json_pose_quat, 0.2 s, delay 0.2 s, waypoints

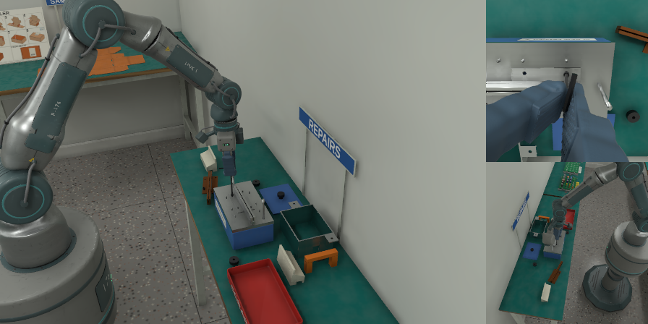R 520 217 166, 3 -1 -100, 12 99 -1, 3. Base. Camera 438 -901 898, 9 84 -53, 99 -13 -3
{"arm": {"position": [0.520, 0.217, 0.166], "rotation": [0.014, 0.062, 0.998, -0.006], "gripper": 0.003}, "base": [0.000, 0.000, 0.000]}

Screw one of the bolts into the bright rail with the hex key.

{"arm": {"position": [0.521, 0.218, 0.162], "rotation": [0.014, 0.492, 0.870, -0.013], "gripper": 0.000}}
